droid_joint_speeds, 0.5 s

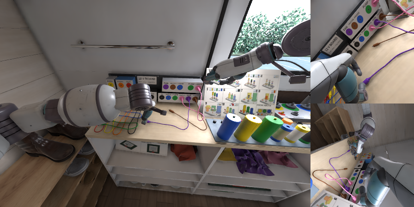R joints 149 75 -97 120 102 -49 -54, 708 -279 253, 64 -6 -77, 8 100 -1, 13, tips 24 35 134, 26 82 135, 8 54 93. L joints 113 39 -81 122 43 -90 62, 703 51 31, 5 20 -98, -97 23 -1, 13, tips 24 -35 133, 26 -82 135, 9 -54 93. Torso joints 288. Base. Head 0 35. Camera 263 0 454, 81 0 -58, 0 -100 0

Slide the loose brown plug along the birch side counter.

[0.00, 0.00, 0.00, 0.00, 0.00, 0.00, 0.00, 0.89, 0.000, 0.000, 0.000, 0.000, 0.000, 0.000, 0.000, 0.000, 0.000, 0.11, -0.28, -0.13, -0.26, -0.05, 0.15, -0.38, 0.89, 0.000, 0.000, 0.000, 0.000, 0.000, 0.000, 0.000, 0.000, 0.000, 0.000, 0.000, 0.000, 0.000, 0.00, 0.00]
